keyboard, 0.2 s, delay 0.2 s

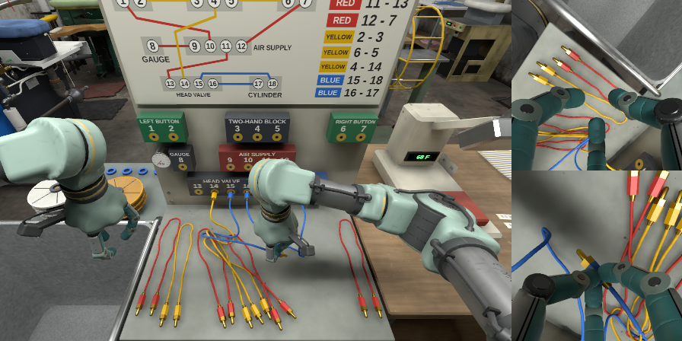R 50 539 336, 6 100 5, -98 7 -17, 3, tips 0 -5 143, 10 4 145, -11 3 146. L -287 433 292, -12 99 5, -93 -13 34, 27, tips 0 21 147, 19 -11 147, -19 -11 147. Base. Head 0 40. Camera 1531, 0 65 76, 100 0 0

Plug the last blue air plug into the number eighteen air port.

R> d26 r1 w21 i6 q15 l5 x3 thumb 0 3 -2 index -3 -2 -3 middle 4 -2 -3
